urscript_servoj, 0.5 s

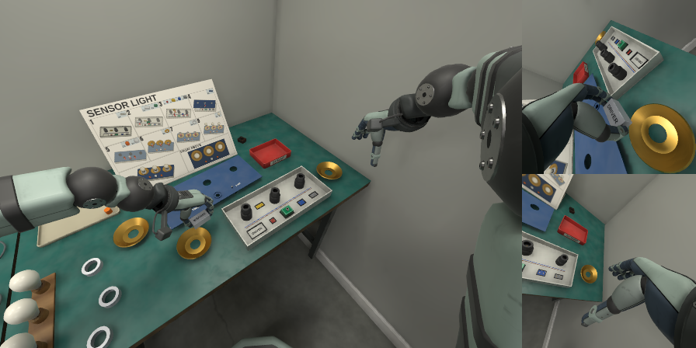R joints 162 -17 -39 108 -44 -21 6, 503 -272 259, 0 0 -100, 100 0 0, 81, tips 13 -10 103, 18 89 104, 3 90 105, -11 90 102. L joints 129 51 49 122 35 -3 -68, 458 148 69, 0 0 -100, -65 76 0, 45, tips 13 -11 104, 20 -68 105, 6 -68 105, -8 -36 47. Torso joints 624. Base. Head -3 45. Camera 135 -4 559, 70 -4 -71, -6 -100 0
servoj([2.8355, -0.2986, -0.6827, 1.8829, -0.7667, -0.3743, 0.1015]) # right
rq_move(0) # right
set_thumb([0.013, -0.010, 0.103]) # right
set_index([0.018, 0.089, 0.104]) # right
set_middle([0.003, 0.090, 0.105]) # right
set_ring([-0.011, 0.090, 0.102]) # right
servoj([2.2490, 0.8945, 0.8612, 2.1287, 0.6086, -0.0523, -1.1946]) # left
rq_move(113) # left
set_thumb([0.013, -0.011, 0.104]) # left
set_index([0.020, -0.068, 0.105]) # left
set_middle([0.006, -0.068, 0.105]) # left
set_ring([-0.008, -0.036, 0.047]) # left
set_torso([0.624])
set_base([0.000, 0.000, 0.0000])
set_head([-0.0602, 0.7880])

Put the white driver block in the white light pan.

servoj([2.8379, -0.2976, -0.6832, 1.8806, -0.7681, -0.3784, 0.1027]) # right
servoj([2.1350, 0.5285, 1.0033, 2.0696, 0.5526, 0.0462, -0.9848]) # left
rq_move(160) # left
set_thumb([0.014, -0.028, 0.101]) # left
set_index([0.019, -0.058, 0.104]) # left
set_middle([0.005, -0.060, 0.103]) # left
set_torso([0.622])
set_base([0.000, 0.000, 0.0002])
